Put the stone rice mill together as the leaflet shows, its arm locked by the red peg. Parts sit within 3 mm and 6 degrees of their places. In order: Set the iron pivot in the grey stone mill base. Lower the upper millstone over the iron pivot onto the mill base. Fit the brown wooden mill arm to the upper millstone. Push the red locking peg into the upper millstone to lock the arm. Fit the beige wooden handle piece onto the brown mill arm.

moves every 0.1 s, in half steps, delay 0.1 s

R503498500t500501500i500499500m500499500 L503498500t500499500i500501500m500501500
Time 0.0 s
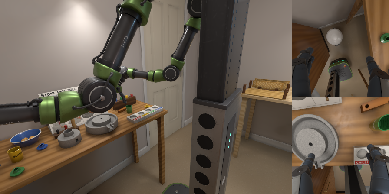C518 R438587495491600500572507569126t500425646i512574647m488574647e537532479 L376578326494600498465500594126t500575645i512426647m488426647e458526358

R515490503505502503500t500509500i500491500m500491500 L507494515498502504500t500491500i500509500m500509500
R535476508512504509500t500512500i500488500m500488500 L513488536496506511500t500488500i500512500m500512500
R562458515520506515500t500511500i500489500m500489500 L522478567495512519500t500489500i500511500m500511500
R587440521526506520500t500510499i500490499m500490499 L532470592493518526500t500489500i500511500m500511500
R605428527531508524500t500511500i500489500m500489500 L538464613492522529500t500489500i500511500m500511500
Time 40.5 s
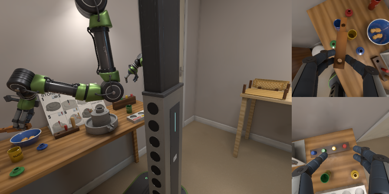C518 R459562576471587540581501559063t500459645i512540647m488540646e517537485 L354570394464592486479507598019t500517644i512481646m488481647e457539415

L512494493 B441498499
B437498500
B438497500
B444497500
Lt500472486 B454498499
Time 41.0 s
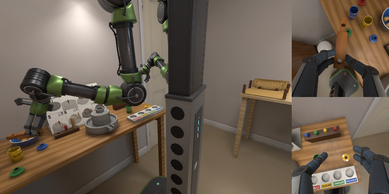C518 R487561559470587540581501559063t500459645i512540647m488540646e543537469 L382569377463592487479506598019t500517644i512481646m488481647e483539399

B465499500
B478499500
hold
B499495498
B499487496
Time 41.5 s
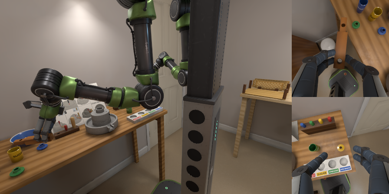C518 R501561550470586540581501558063t500459645i512540647m488540646e557537461 L396569369463592487479506598019t500517644i512481646m488481647e496539391

R499502505500500500500 B496476494
B494468492
B492460489
B490453487
B489447485
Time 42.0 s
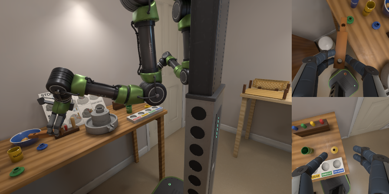C518 R512561561471587541583501556063t500459645i512540647m488540646e566537469 L402569382463592488482506598019t500517644i512481646m488481647e505539401

B489442484
B489437483
B488433482
B487431481
B487430481
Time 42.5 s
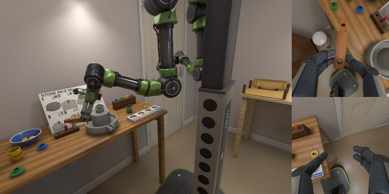C518 R546561587474587543586501551063t500459645i512540647m488540646e598537494 L425569416462592490488506599019t500517644i512481646m488481647e531539430

B487430481
B487431481
B487433482
B488436483
B489441484
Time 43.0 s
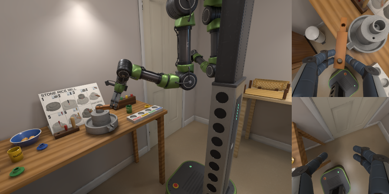C518 R585561612477587544589501545063t500459645i512540647m488540646e629537515 L452569449461592492495506600019t500517644i512481646m488481647e558539456

B490446485
B491452487
B492459489
B494468491
B496476493
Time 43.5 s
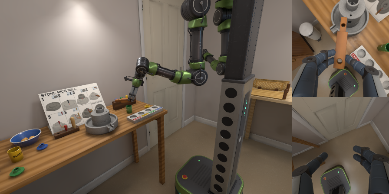C518 R613561628479587545591501541063t500459645i512540647m488540646e650537528 L472569472461592494500506600019t500517644i512481646m488481647e577539472

B497485496
B499493498
hold
hold
hold
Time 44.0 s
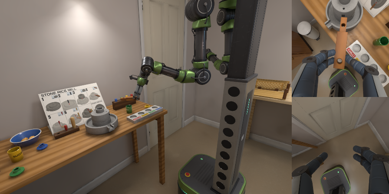C518 R619561631479587546592501540063t500459645i512540647m488540646e654537530 L476569476461592495501506600019t500517644i512481646m488481647e580539475

hold
hold
L494518500
L480542496
L463574496
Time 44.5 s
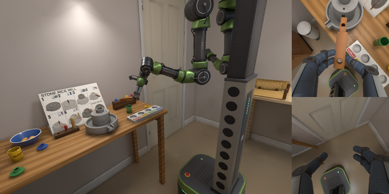C518 R618561631480587546592501539063t500459645i512540647m488540646e654537530 L476569476461592495501506600019t500517644i512481646m488481647e580539475

L451594494
L446608495499498501500
L445610494
L445590496
L446562498
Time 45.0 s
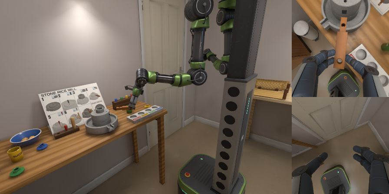C518 R618561631480587546592501540063t500459645i512540647m488540646e654537530 L467587476461592494501506600019t500517644i512481646m488481647e573539474

L459532500
hold
hold
hold
Lt500473487i500528486m500528486
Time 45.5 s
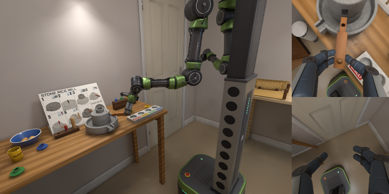C518 R618561631480587546592501539063t500459645i512540647m488540646e654537530 L459596475461592494500507600019t500517644i512481646m488481647e566539473

L501498499
hold
hold
hold
L499498499t500471486i500526488m500527488
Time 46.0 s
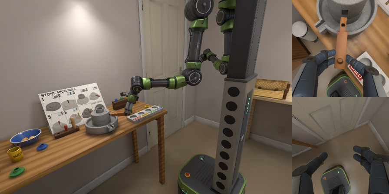C518 R618561631480587546592501539063t500459645i512540647m488540646e654537530 L459596475461592494500507600019t500518645i512482646m488482646e566539473

L496498498499500501500
L493498498
L492500500497502503500
L490500498
L490500498497502503500
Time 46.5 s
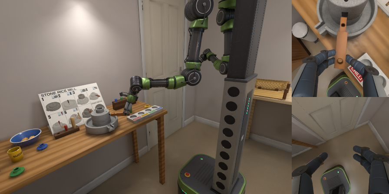C518 R618561631480587546592501539063t500459645i512540647m488540646e654537530 L457596475460591493501508600019t500518645i512482646m488482646e565539473

L490500498
L492498500
L492498500
L493498498
L493498498
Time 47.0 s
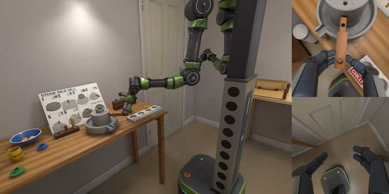C518 R618561631480587546592501539063t500459645i512540647m488540646e654537530 L455596475459591492501509600019t500518645i512482646m488482646e563539472

L493498498
L492500500
L492500500
L489500500
L487498498
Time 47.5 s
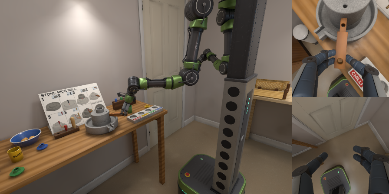C518 R618561631480587546592501539063t500459645i512540647m488540646e654537530 L453596475459591492501509600019t500518645i512482646m488482646e561539472

L486498499
L487498498
L489498500
L489498500
L489498500
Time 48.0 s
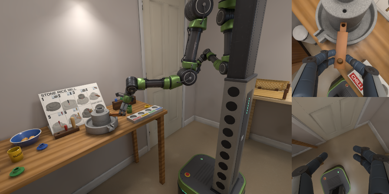C518 R618561631480587546592501539063t500459645i512540647m488540646e654537530 L450596475459591493501509600019t500518645i512482646m488482646e559538472

L489498500
L489498500
L489498500
L489498500
L489498500
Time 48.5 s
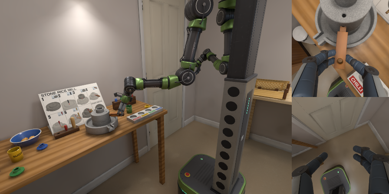C518 R618561631480587546592501539063t500459645i512540647m488540646e654537530 L447596475459591492501509600019t500518645i512482646m488482646e556538472

L487498498
L487498498
L489498500
L492498500
hold
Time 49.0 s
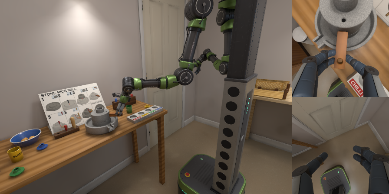C518 R618561631480587546592501539063t500459645i512540647m488540646e654537530 L445596475459591493501509600019t500518645i512482646m488482646e553537471

hold
hold
L501496516501486501500
L500496533500470500500
L497498547500458500500
L495498554500454500500
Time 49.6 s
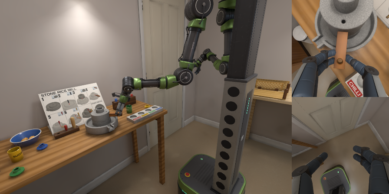C518 R618561630480587546592501539063t500459645i512540647m488540646e654537530 L444596478460591489493509599019t500518645i512482646m488482646e554538473

L491498555499452501500
L488498555500452503500
L484496553500452503500
L480496552501452501500
L475496550500454500500
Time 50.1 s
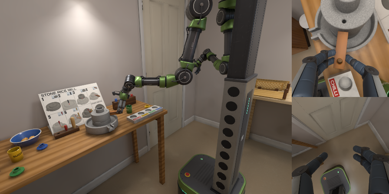C518 R618561631480587546592501539063t500459645i512540647m488540646e654537530 L442597487465591478465509593019t500518645i512481646m488482646e554538475

L474498549500454500500
L470498547499452501500
L469498543500454503500
L470498536501458501500
L475496529501468501500
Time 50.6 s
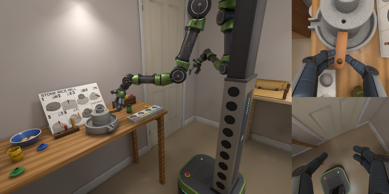C518 R618561631480587546592501539063t500459645i512540647m488540646e654537530 L437596497474591467435509575019t500518645i512481646m488482646e545535481

L485496516500478500500
hold
L501498499500498500500
L506498495500506500500
L510498490500510500500
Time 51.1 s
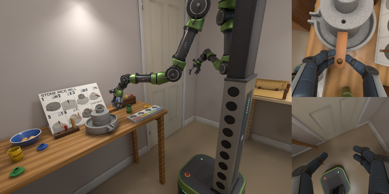C518 R618561631480587546592501539063t500459645i512540647m488540646e654537530 L434596500478591465426508567019t500518645i512482646m488482646e541534483

L510498490500510500500
L509498492
hold
hold
hold
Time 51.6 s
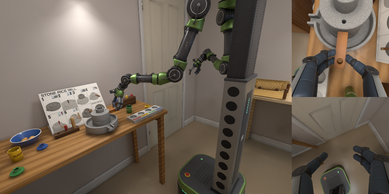C518 R618561631480587546592501539063t500459645i512540647m488540646e654537530 L435596499476591466430508571019t500518645i512482646m488482646e543534482

hold
hold
hold
L503498497
hold
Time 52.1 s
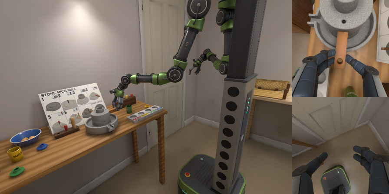C518 R618561631480587546592501539063t500459645i512540647m488540646e654537530 L435596499476591466430508571019t500518645i512482646m488482646e543535482

hold
Lt500485495i500514495m500515495
Lt500500501i500501500m500501500
Lt500501500i500499500m500499500
L501496499t500502499i500497500m500497500
Lt500503499i500496500m500496500
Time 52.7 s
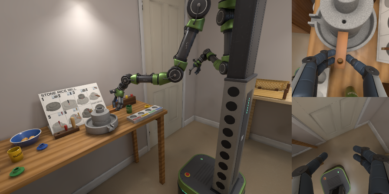C518 R618561631480587546592501539063t500459645i512540647m488540646e654537530 L435596499477591466430508571024t500521645i512480646m488480647e544535482

Lt500506500i500493500m500493500
Lt500506500
Li500496500
L503498500500502500500t500502500
hold
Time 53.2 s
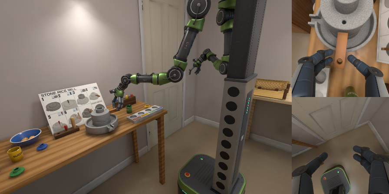C518 R618561631480587546592501539063t500459645i512540647m488540646e654537530 L435596498477591466430508571037t500527645i512473646m488473647e543535482

hold
hold
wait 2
L501488499
L501468499
L502448485500494500500
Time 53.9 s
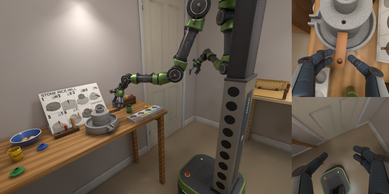C518 R618561631480587546592501539063t500459645i512540647m488540646e654537530 L435595499476591466431508571037t500528645i512473646m488473647e544535481

L503436459503486497500
L501436425504478496500
L501444392506472495500
L501454371507470493500
L500462361509468492500
